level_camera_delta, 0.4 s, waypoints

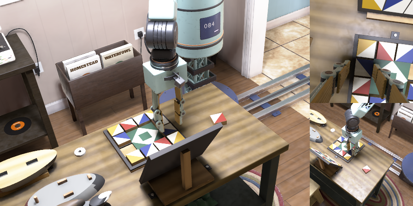R -29 879 1029, 0 100 0, -88 0 -48, 60. Camera 944, -6 61 79, 100 9 0

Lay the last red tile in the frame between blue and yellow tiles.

R655498543500527499500
